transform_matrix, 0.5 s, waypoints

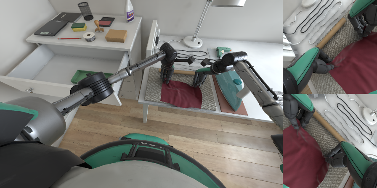R 508 -251 46, -39 3 -92, 89 25 -37, 0, tips 19 44 124, 22 54 127, 4 41 123, -13 47 122, -27 49 109. L 513 -81 45, -40 -2 -92, -89 24 38, 0, tips 15 -40 125, 21 -52 126, 4 -48 125, -13 -47 122, -28 -49 110. Base. Camera 126 12 533, 48 10 -87, 17 -99 -2
right matrix: -0.219 0.893 -0.393 0.508 0.967 0.252 0.032 -0.251 0.128 -0.373 -0.919 0.046; gripper: 0.000; thumb: 0.019 0.044 0.124; index: 0.022 0.054 0.127; middle: 0.004 0.041 0.123; ring: -0.013 0.047 0.122; little: -0.027 0.049 0.109
left matrix: -0.212 -0.893 -0.397 0.513 -0.970 0.241 -0.025 -0.081 0.118 0.380 -0.918 0.045; gripper: 0.000; thumb: 0.015 -0.040 0.125; index: 0.021 -0.052 0.126; middle: 0.004 -0.048 0.125; ring: -0.013 -0.047 0.122; little: -0.028 -0.049 0.110
base: 0.000 0.000 0.000

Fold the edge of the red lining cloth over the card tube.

right matrix: -0.210 0.867 -0.451 0.519 0.967 0.252 0.034 -0.250 0.143 -0.429 -0.892 0.045; thumb: 0.017 0.057 0.119; index: 0.020 0.040 0.122; middle: 0.004 0.043 0.124
left matrix: -0.205 -0.867 -0.454 0.517 -0.970 0.240 -0.021 -0.080 0.127 0.436 -0.891 0.044; thumb: 0.017 -0.061 0.117; index: 0.020 -0.040 0.121; middle: 0.004 -0.043 0.122; little: -0.028 -0.050 0.109
